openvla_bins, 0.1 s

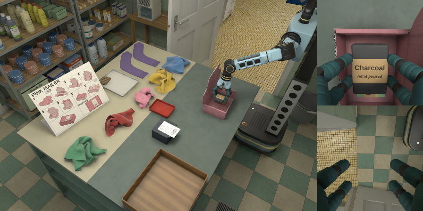R 1281 -696 2264, -1 68 73, -51 62 -59, 57, tips 18 -37 131, 19 36 131, -19 37 131, -19 -37 131. L 398 -57 1578, -10 79 61, -87 -37 34, 46, tips 19 31 131, 19 -31 131, -19 -31 131, -19 31 131. Base. Camera 1233, 1 -69 -73

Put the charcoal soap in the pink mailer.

128 128 128 128 128 128 131 128 128 128 128 128 128 128 128 128 128 128 128 128 138 139 128 128 128 72 128 128 128 128 128 128 128 128 128 128 128 128 128 128 128
